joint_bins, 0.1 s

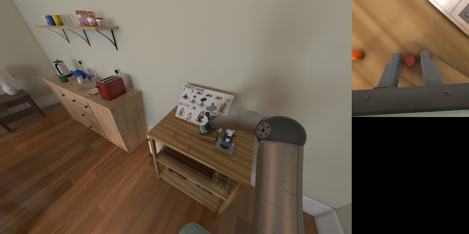R joints -10 46 22 91 -8 17 -19, 639 332 851, 36 39 -85, 74 -67 0, 30. Torso joints 463. Base. Camera 6 193 1486, 67 39 -63, 51 -86 0

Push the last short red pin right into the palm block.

128 128 128 128 128 128 128 0 128 128 128 128
